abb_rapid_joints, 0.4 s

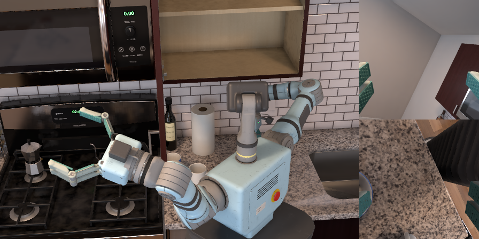R joints -8 106 115 117 -87 4, 237 -379 242, -28 18 -94, -28 92 26, 120. L joints 44 144 28 143 -70 -8, 29 618 887, 85 43 30, 28 -86 43, 120. Torso joints 486. Camera -732 1097 1435, 59 -63 -51, -74 -67 -3
T_ROB_R: MoveAbsJ [-8.4,105.6,115.2,117.0,-86.6,3.8], vmax, fine, tool0;
T_ROB_R: g_MoveTo 120.0;
T_ROB_L: MoveAbsJ [44.0,143.5,27.6,142.6,-70.2,-8.1], vmax, fine, tool0;
T_ROB_L: g_MoveTo 120.0;
Set_torso [486.1];

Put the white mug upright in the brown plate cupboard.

T_ROB_R: MoveAbsJ [-8.9,78.9,128.6,90.5,-69.3,-2.9], vmax, fine, tool0;
T_ROB_L: MoveAbsJ [44.2,143.5,27.8,142.5,-70.1,-8.0], vmax, fine, tool0;
